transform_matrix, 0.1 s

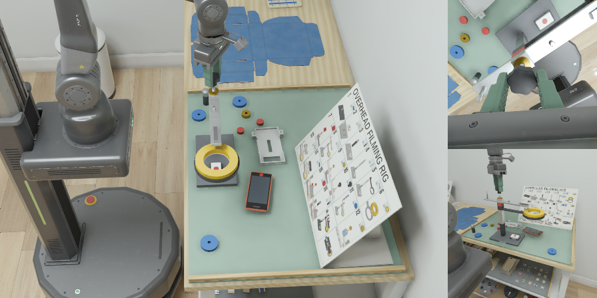R 423 -23 323, 0 0 -100, -50 -87 0, 36. Base. Camera 411 -1125 1285, 2 66 -75, 100 -4 -1
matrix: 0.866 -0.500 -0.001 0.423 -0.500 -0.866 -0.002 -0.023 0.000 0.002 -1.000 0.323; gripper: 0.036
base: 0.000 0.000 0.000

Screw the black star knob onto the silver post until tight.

matrix: 0.866 -0.501 0.001 0.423 -0.501 -0.866 -0.002 -0.023 0.002 0.001 -1.000 0.312; gripper: 0.000
